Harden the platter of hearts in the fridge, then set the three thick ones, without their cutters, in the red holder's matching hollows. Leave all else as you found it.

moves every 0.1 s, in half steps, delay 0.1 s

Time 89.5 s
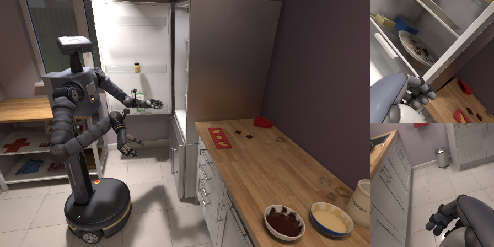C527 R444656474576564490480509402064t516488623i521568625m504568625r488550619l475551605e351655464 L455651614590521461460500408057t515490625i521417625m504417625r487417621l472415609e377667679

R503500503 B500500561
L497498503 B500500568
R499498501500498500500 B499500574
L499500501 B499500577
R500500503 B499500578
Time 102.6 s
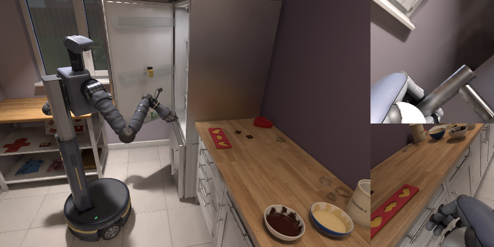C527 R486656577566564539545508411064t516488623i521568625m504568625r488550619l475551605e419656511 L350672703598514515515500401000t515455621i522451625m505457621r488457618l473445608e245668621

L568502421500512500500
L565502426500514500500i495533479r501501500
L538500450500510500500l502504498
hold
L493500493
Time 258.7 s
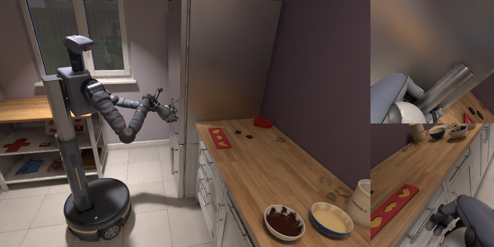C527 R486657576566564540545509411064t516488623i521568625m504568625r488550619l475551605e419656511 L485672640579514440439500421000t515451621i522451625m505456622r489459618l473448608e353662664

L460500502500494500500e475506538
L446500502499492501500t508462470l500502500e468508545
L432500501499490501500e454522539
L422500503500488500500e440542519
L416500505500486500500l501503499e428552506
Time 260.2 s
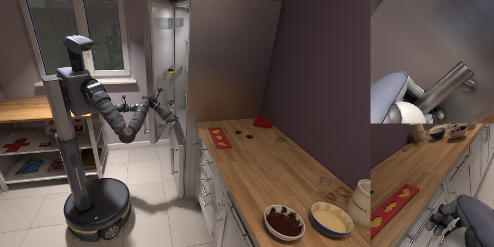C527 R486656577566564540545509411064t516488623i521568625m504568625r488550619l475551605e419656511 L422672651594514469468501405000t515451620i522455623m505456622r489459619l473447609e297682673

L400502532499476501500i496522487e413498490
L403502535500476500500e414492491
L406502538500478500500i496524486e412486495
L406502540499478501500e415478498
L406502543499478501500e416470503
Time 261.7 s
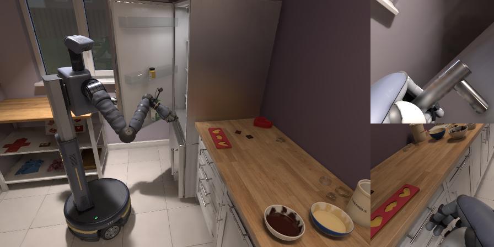C527 R486657577566564539545508411064t516488623i521568625m504568625r488550619l475551605e419656511 L365672690599514506506501400000t514447619i522451625m504455623r489459618l473447609e240661665

L456502515499488499500e473500426
L425502547499484499500e457494377
L407502567e460486372
L409502567499492501500e472484396
L412502570499492501500e485486420
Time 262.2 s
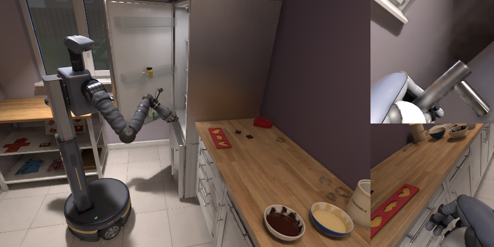C527 R486657577566564539545509411064t516488623i521568625m504568625r488550619l475551605e419656511 L354672701598513511511501401000t514446619i522451625m504455623r489459618l473447609e235660649

L415502570e494494439
L416502575499490499500e501500458
L418502579e502500479
L419502583e500500497
L422502586e497496514
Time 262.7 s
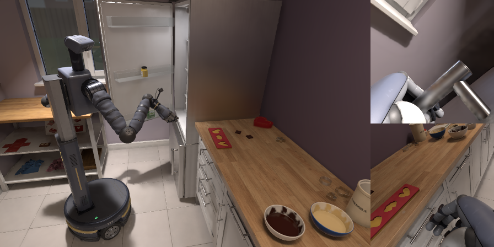C527 R486657577566564539545509411064t516488623i521568625m504568625r488550619l475551605e419656510 L336672725598513513513501401000t514447619i522452625m504455623r489459618l473447609e233659642

L426502588499490501500
L427502589
L430502592499490499500
L433502595e499486551
L436502598e499480559
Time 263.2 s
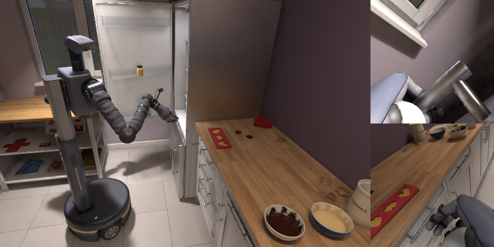C527 R486657576565564540545509411064t516488623i521568625m504568625r488550619l475551605e419656511 L325672747598514515515501401000t514447619i522452625m504456623r489459618l473447609e233657652

L440502602
L443504605497492500500
L446504602t509467474
L450502601499492499500i495529482
L454504599
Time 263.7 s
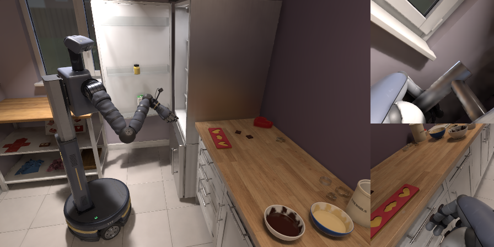C527 R486657576565564540545509411064t516488623i521568625m504568625r488550619l475551605e419656511 L317672773598514516516501401000t514447619i522452625m504456623r489459618l473447609e236652671

L458504592
L461504584
L466504571
L469504563
L469502552
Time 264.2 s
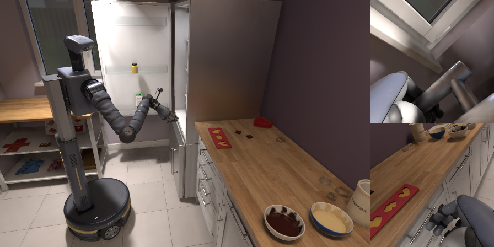C527 R486657576566564540545509411064t516488623i521568625m504568625r488550619l475551605e419656511 L314672796598513517517501401000t514447619i522452625m504456623r489459618l473448609e247648691

L471502545
L472502532
L474502522
L473502512
hold
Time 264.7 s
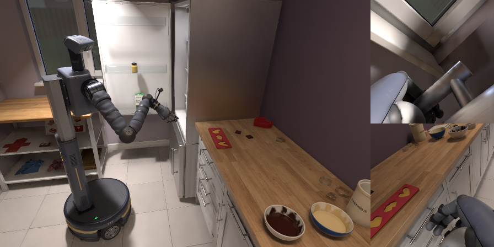C527 R486657576566564540545509411064t516488623i521568625m504568625r488550619l475551605e419656511 L313672803598513517517501401000t514447619i522452625m504456623r489459618l473448609e252647696

hold
L494500500500500500500
hold
hold
L490500501
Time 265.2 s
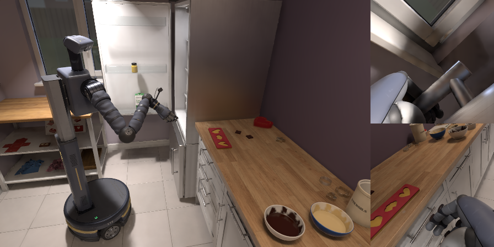C527 R485656577566564540545509411064t516488623i521568625m504568625r488550619l475551605e419656511 L314672803598513517517502401000t514447619i522453625m504456623r489459618l472448609e253647696

R499500496 L492500500i495529482
R497498497 L499498499500500500500 B500500500
hold
Lt508467473i496529483m501510494
Lt507468472
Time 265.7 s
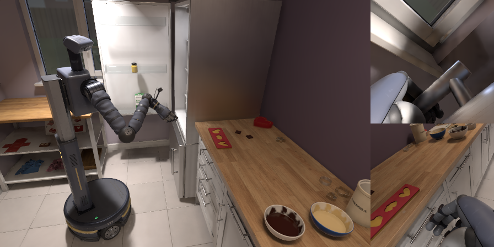C527 R485656577566564540545508411064t516488623i521568625m504568625r488550619l475551605e419656511 L314672803598514517517502401000t514447619i522452625m504456623r489459618l472448609e253647696

L500498497500500500500i497529483
Lt506468472m500510494l501501500
Li498528484
Lt505468472m499510495
Rt499506501i500508500m500508500r499510502l498510503 Lt503473476i500525486m498508496
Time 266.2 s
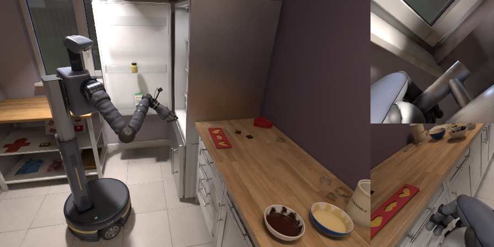C527 R485656577566564540545509411064t516488623i521568625m504568625r488550619l475551605e419656511 L314672802598514517517502401000t514447618i521452625m505456623r489459618l473449609e253647696

Rt499516501r499527503l497528504 Lt498489489i502508497m497502500
Rt500516501 Lt495501495i504496502m497496504l500499500
Rt500513500 Lt495501495i505492503m497490508r500498500l499497500
Rt500512500i500501500 Lt494504497i502491503m495487508r500496500l499496500
Rt500505500i500499500 Lt494505497i501490502m496487507r499494501l499495500
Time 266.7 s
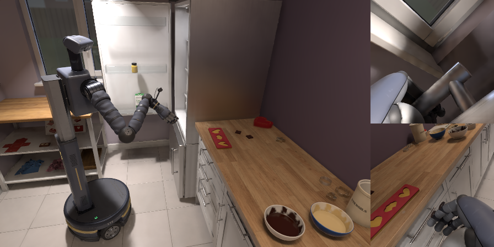C527 R485656576566564540545509411053t515508624i521576626m504576625r487577622l472578609e419656511 L314672802598514517517502401000t515450614i526448626m505461621r489457618l473447608e252647696

Rt501519499i500491499m500496499 L499500501t494518503i500485503m497478506r499482503l499489501
Rt500507500i500501500m500501500 Lt497526505i500480503m498475504r498478503l500481501
Ri500503500m500501500 Lt499528506i500478502m499474503r499478502l499482501
Lt502519505i498487500m499482502
Lt501512505i498493499m500491500r500489500l501492499
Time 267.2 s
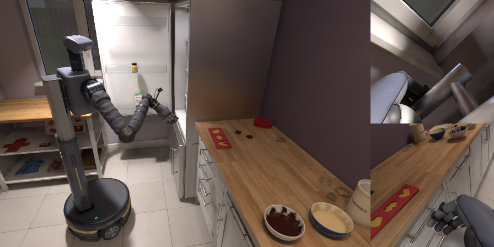C527 R485656576566564540545509411042t515519624i521575625m504576625r487577622l472578609e419656511 L314672803598514517517502401033t510476618i526427630m501429628r487432622l472428610e253647696

R500500500 Lt502505504i498495498m501497499
Lt502501502i498496498m502499498
Lt502499501i498498497
Lm501500499
Lt501499501m501500499r500499500
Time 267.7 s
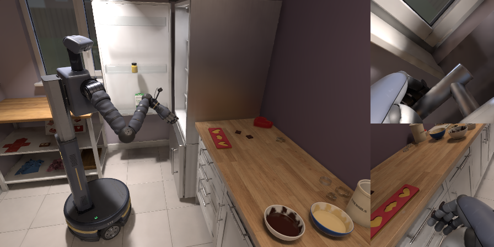C527 R485656576566564540545509411043t515518624i521576625m504576625r487577622l472578609e419656511 L314672803598514517517502401045t513484623i522424627m502423627r487424622l473422609e253647696

L497500500i500500499
R501500501 L476500501497496500500
R503500506 L448500503t501499501i499501499m501500499
R504498513 L432496501499498499500
R505498517501500501500 L429492499
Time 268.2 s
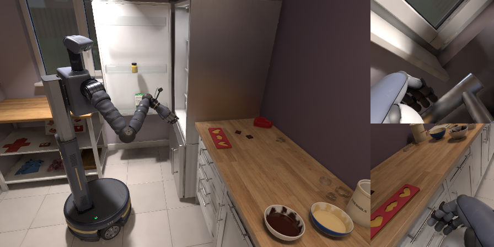C527 R486656577566564540545509411043t515518624i521576625m504576625r487577622l472578609e420656511 L307672803597514518519501402044t514483624i521424626m504423625r487423622l473422609e251646695

R508500520 L432492496t501500500
R511500523500498503500 L432490496
R512500530 L434484492500496500500
R513500534501498501500 L434476489500490500500
R513500537503498503500 L438462479500482500500e447490448
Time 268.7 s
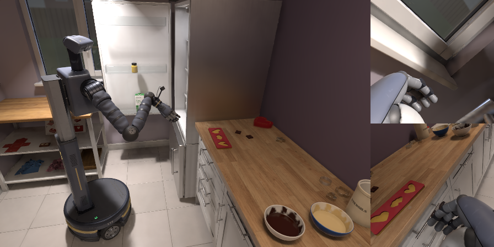C527 R488656584564565541546510412043t515518624i521576625m504576625r487577622l472578609e423658518 L288669801597514521521500402044t515482624i521424625m504423625r487423622l473422609e244641693

R513498537 L443448472499472499500e436490428
R515500538503498503500 L460454447500466497500e434498405
R516500540 L482470418503466497500
R518500541503498503500 L498490397503470497500
R518500541e516496540 L509502388503472497500
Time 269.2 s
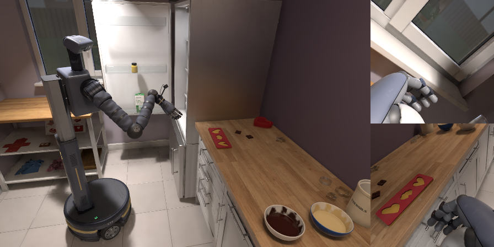C527 R492656595562566543547513413043t515518624i521576625m504576625r487577622l472578609e427660529 L277659788588513546546500411044t515482624i521424625m504423625r487423622l473422609e229641672

R516500543503498503500 L518508389503474497500
R512500544501498504500 L521508389502476496500
R509500544501498504500 L528508390502478496500
R506498544503498503500 L538508392502478496500
R501498544503498503500 L559506405500482497500
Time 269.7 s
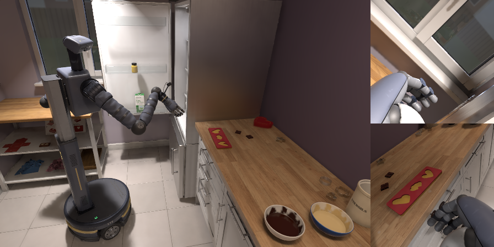C527 R496656608559567545548516414043t515518624i521576625m504576625r487577622l472578609e430659543 L282661757573510568568500427044t515482624i521424625m504423625r487423622l473422609e237663632

R496500542503498503500 L581504422497490497500e562546438
R493500542503498503500 L597504445496498498500e544532474
R488498545501498504500 L604502464494502500500e540532501
R482498545503498506500 L605500471493504498500e544536514
R481498543504496504500 L605500474492504500500e542534524
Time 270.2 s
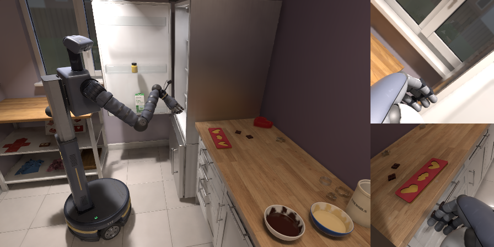C527 R494656618556568547549519415043t515518624i521576625m504576625r487577622l472578609e431659551 L304661743569512571572496430044t515482624i521424625m504423625r487423622l473422609e248671624

R487500529 L575498480494504500500e525520523
L533498491e505506514
Le496498504
hold
hold
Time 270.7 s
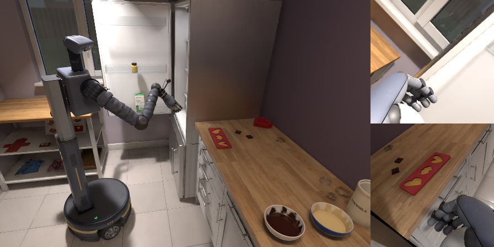C527 R491656623554568549550521416043t515518624i521576625m504576625r487577622l472578609e431659557 L316661739571514569571494429044t515482624i521424625m504423625r487423622l473422609e254676627

hold
hold
hold
L500500500
R500500500
hold
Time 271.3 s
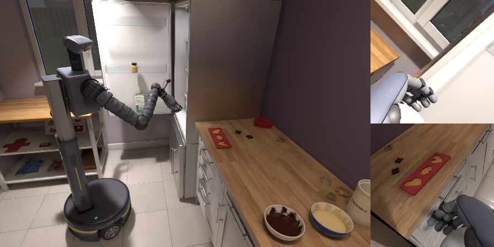C527 R491656623554568549550521416043t515518624i521576625m504576625r487577622l472578609e431659556 L316661740571514569570494429044t515482624i521424625m504423625r487423622l473422609e254676627

hold
R490500515500500503500 L544500488497502500500e507508524
R481498532501498504500 L588500476494504500500e532522539
R478498541503496506500 L608498474492504500500e550530549
R477500539503496506500 L609498475492504500500e556530552
R474500536504498504500 L607496475491506503500e567530547
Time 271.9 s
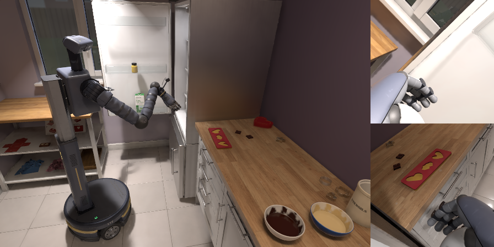C527 R488655629552569551550523417043t515518624i521576625m504576625r487577622l472578609e430659561 L331661736572517567569491428044t515482624i521424625m504423625r487423622l473422609e260680634

R471498533504498504500 L605496474491508503500e568526554
R470498532503496506500 L605494474487510504500e568518565
R471498533503496506500 L604494478487512507500e578516561
R471498536503498506500 L605492480484514510500e588512554
R472498535503498506500 L608490480483516511500e585500571
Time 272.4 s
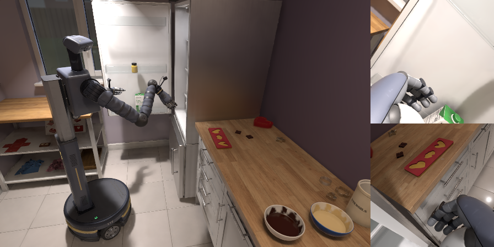C527 R480655638547570554551528419043t515518624i521576625m504576625r487577622l472578609e429660569 L360660729576525560564486425044t515482624i521424625m504423625r487423622l473422609e279687648

R475496535504496504500 L606486481481518512500e588492574
R475498538504496504500 L605488482481520515500e589484573
R479496539503498506500 L606488481481522515500e592476570
R484496541503498506500 L606486484481522515500e590466571
R486496544501496504500 L606486484478522515500e589458567
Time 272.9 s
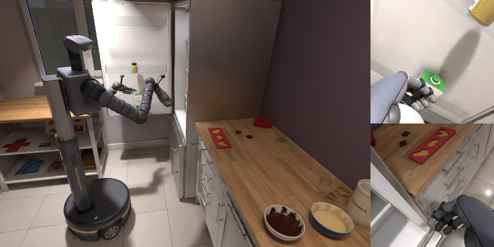C527 R474654648543570557552533421043t515518624i521576625m504576625r487577622l472578609e426659577 L389658723580543542554480418044t515482624i521424625m504423625r487423622l473422609e303684667

R488498542503496503500 L605486482480522514500e586448567
R488498539504498504500 L606488481481522515500e584440561
R489498535503498506500 L608488482481520515500e579430560
R492496532 L608486482480520514500e577418560
R494496528501498501500 L604488484480520514500e571412554
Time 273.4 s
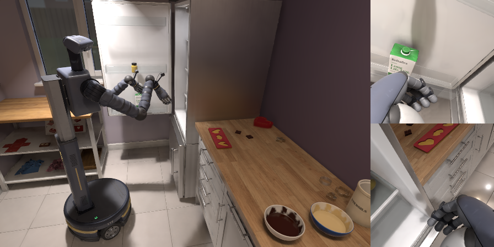C527 R470654659538571560552537423043t515518624i521576625m504576625r487577622l472578609e424656586 L418656717578560518541472413044t515482624i521424625m504423625r487423622l473422609e327669684

R495498521501498501500 L598488486480520514500e566410545
R495498518503498503500 L589488486484518512500e560412534
R495500513 L567492489489514508500e545432521
R497498508 L545494492491510505500e531458506
R497498506 L521498496e517482500
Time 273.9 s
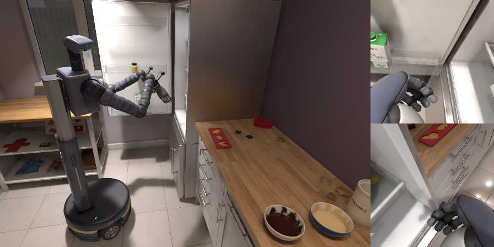C527 R469654665536571561552539424043t515518624i521576625m504576625r487577622l472578609e423654591 L442653713571570496531463413044t515482624i521424625m504423625r487423622l473422609e343647694

hold
L500500500499500499500
hold
hold
hold
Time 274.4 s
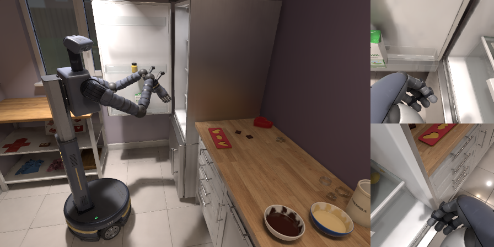C527 R469653666536570561552539424043t515518624i521576625m504576625r487577622l472578609e423654591 L444653712571570492530461413044t515482624i521424625m504423625r487423622l473422609e346645694

R501498499 L500498500
R500488500e499490499 L500490500e500488500
R500476500e499476499 L500476500e500474500
R499464499e499464499 L499464499e500464500
R499456499e500458500 L497454500e501458499
R499446499e501452504 L499446499e503452500
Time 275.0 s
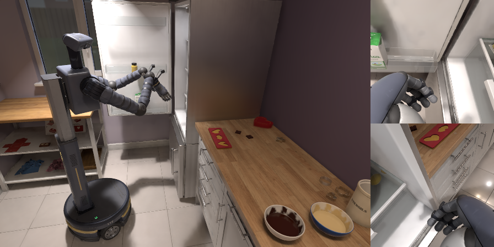C527 R469649666536570561552539424043t515518624i521576625m504576625r487577622l472578609e423649591 L445648712571570492530461413044t515482624i521424625m504423625r487423622l473422609e346640694

R500448500e501452504 L500448500e503452500
R500454500e500456500 L500456500e500456500
R500458500e500458500 L500458500e500456500
R500458500e500458500 L500458500e500458500
R500458500e500458500 L500456500e500458500
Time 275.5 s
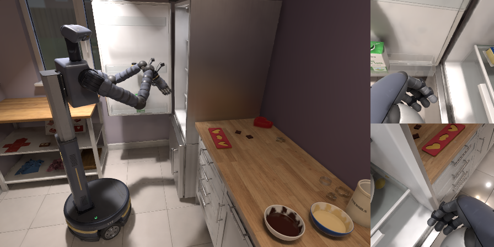C527 R469635666536570561552539424043t515518624i521576625m504576625r487577622l472578609e423637592 L444635712571570492530461413044t515482624i521424625m504423625r487423622l473422609e346628694

R500458500e500458500 L500458500e500458500
R500458500e500458500 L500458500e500458500
R500458500e500458500 L500458500e500458500
R499458499e500458500 L499458499e500458500
R499458499e500458500 L499458499e500458500
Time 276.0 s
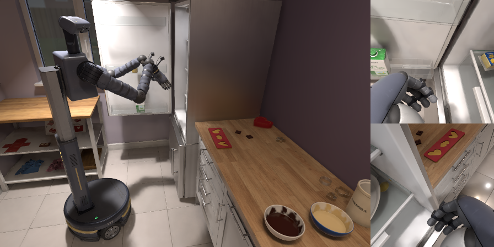C527 R469624666536570561552539424043t515518624i521576625m504576625r487577622l472578609e423626592 L445624712571570492530461413044t515482624i521424625m504423625r487423622l473422609e346616694

R500458500e500458500 L500458500e500458500
R500460500e500458500 L500458500e500458500
R500460500e499460499 L500460500e500458500
R500466500e499462496 L500466500e499462499
R500476500e499470496 L500478500e496470498
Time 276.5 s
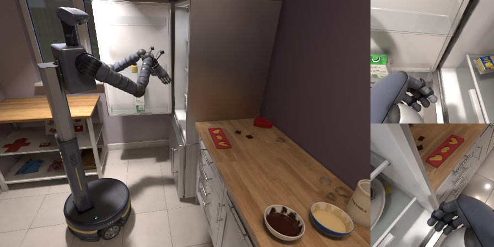C527 R469613666536570561552539424043t515518624i521576625m504576625r487577622l472578609e423614592 L445613712571570492529461413044t515482624i521424625m504423625r487423622l473422609e346605694

R499490499 L499490499
hold
hold
R501496501 L501496501
hold
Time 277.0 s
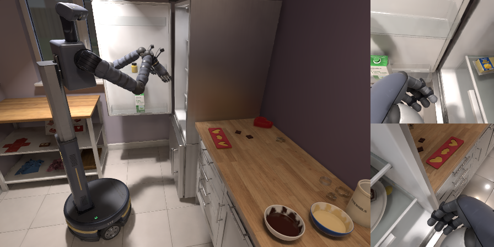C527 R469610666536571561552539424043t515518624i521576625m504576625r487577622l472578609e423611591 L444610712571570492530461413044t515482624i521424625m504423625r487423622l473422609e345602694

Lt500506500i500504500m500504500r500504500l500505500
Lt500521500i500508500m500509500r500513501l498516501
Lt500526500r500515499l500519499
Lt500522499i500505500r500516498l502518498
Lt500512498r501516496l504514496
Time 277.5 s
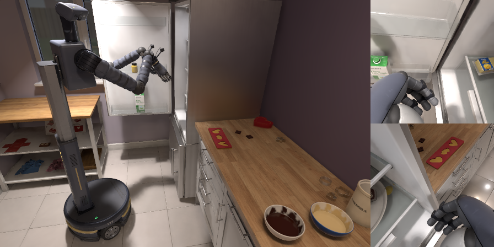C527 R469610666536570561552539424043t515518624i521576625m504576625r487577622l472578609e423611591 L444610712571570492530461413054t515500625i521431626m504431625r487434622l471435609e346601694

hold
hold
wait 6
L499498499
hold
hold
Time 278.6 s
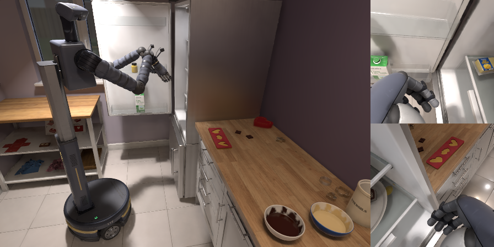C527 R469610666536570561552539424043t515518624i521576625m504576625r487577622l472578609e423611591 L444609712571570492529461413064t515512623i521433625m504432625r488450618l475449605e346601694

Rt500494500i500496500m500497500r500496500l500497500
Rt500478500i500491500m500491500r499487501l500482500
Rt500474499r499485500l500479498
Rt500477498r500484498l502480497
Rr502484496l504487496
hold
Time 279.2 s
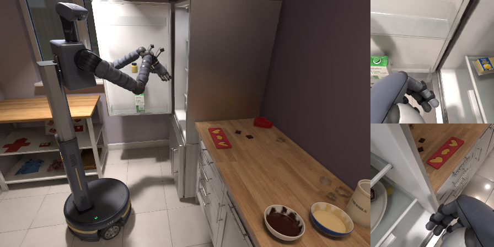C527 R469610666536570561552539424061t515491624i521568625m504567625r487560621l473556607e423611591 L444609712571570492530461413064t515512623i521433625m504432625r488450618l475449605e346601694

hold
hold
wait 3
R497498500
hold
hold
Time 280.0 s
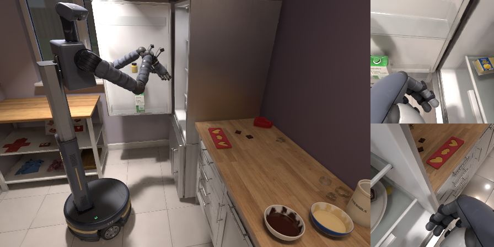C527 R469610666536570561552539424064t515488623i521567625m504567625r488551618l475551606e423611591 L444609712571570492530461413064t515512623i521433625m504432625r488450618l475449605e346601694

hold
R501500499 B502500500
B510500500
B521500499
B532500497
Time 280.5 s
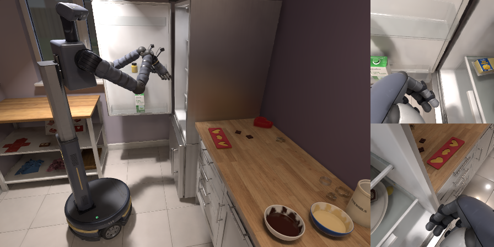C527 R471609667536570561553539424064t515488623i521567625m504567625r488551618l475551606e426611594 L446608714571570493529461413064t515512623i521433625m504432625r488450618l475449605e349601697

B542500496
B550500495
B556500495
B560500494
R499498499 B561500494
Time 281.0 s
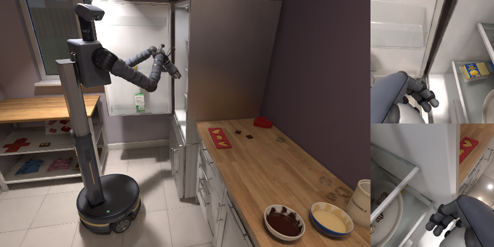C527 R491610681537570561551539424064t515488623i521567625m504567625r488551618l475551606e442611605 L468610728571570491528461413064t515512623i521433625m504432625r488450618l475449605e366601709

B560499494
L501500499 B558500495
B554500497
B547500497
B538500496
